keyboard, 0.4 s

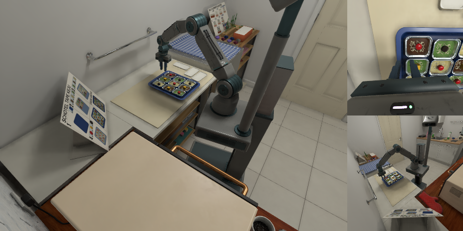R -52 781 1345, 1 100 0, 87 -1 -50, 25. Base. Camera 872, 2 69 73, 100 -3 0

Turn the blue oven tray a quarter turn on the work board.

> a17 w7 e4
